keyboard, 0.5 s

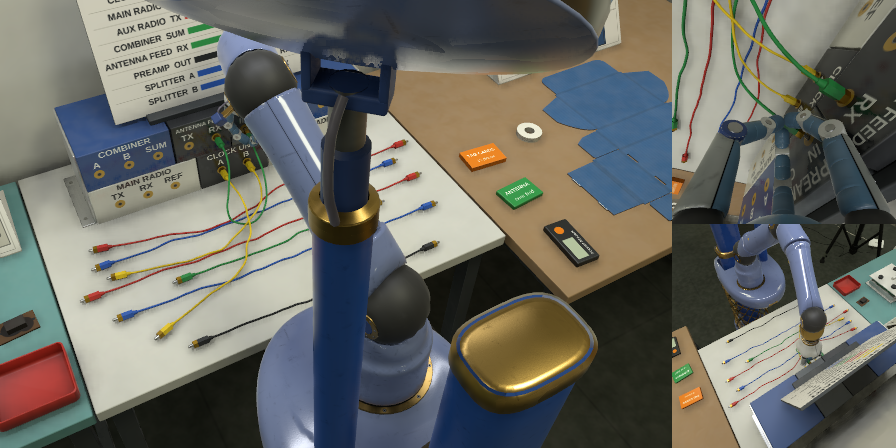R -155 897 1073, -2 100 6, -48 -6 88, 4, tips 0 -8 144, 10 3 145, -11 3 145. Base. Camera 1024, 1 73 68, 100 -2 0

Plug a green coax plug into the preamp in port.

> a2 r5 w4 i1 j1 x4
